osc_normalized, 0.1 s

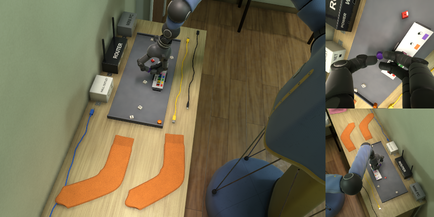R 754 -13 68, 28 10 -95, -72 -64 -28, 6, tips 0 -17 159, 15 16 161, -15 8 159. Camera 315 925 1098, 21 -58 -79, -89 -44 8

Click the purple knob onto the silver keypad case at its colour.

[-0.037, -0.163, -0.012, -0.018, 0.086, -0.068, 1.00, 0.000, 0.000, 0.000, 0.000, 0.000, 0.000, 0.000, 0.000, 0.000]
